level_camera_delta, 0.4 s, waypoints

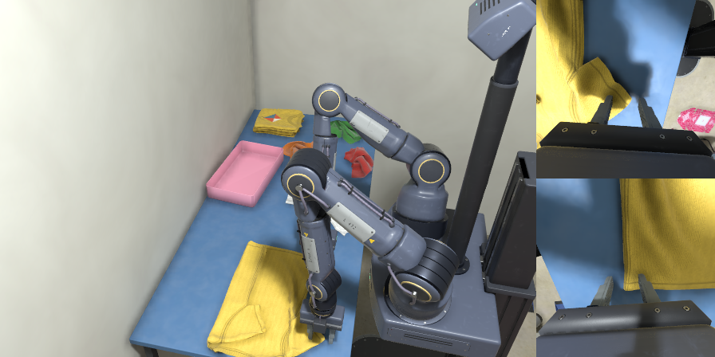R 124 1140 1069, 0 100 0, -96 0 27, 45. L 110 1139 780, 0 100 0, 96 0 -26, 46. Base. Camera 1159, -2 60 80, 100 3 0

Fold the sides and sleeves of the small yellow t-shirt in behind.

R500505500 L500505500 B500500500
